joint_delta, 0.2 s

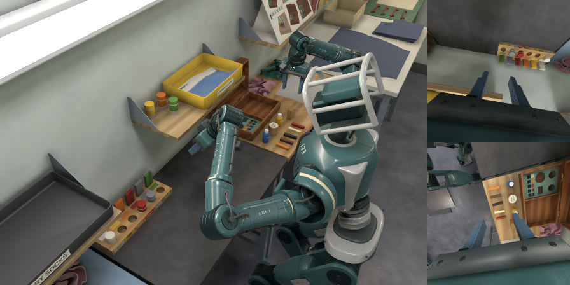R joints 135 69 -94 117 -57 116 -35, 311 -304 1082, 0 -1 -100, 100 -1 0, 58. L joints 125 62 -81 121 96 -96 55, 416 242 1117, 57 -4 -82, 8 100 1, 44. Torso joints 285. Base. Camera -134 1045 1958, 40 -65 -65, -85 -52 0

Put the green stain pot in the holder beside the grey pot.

R500500500500500499500500 L535420517420530466500499
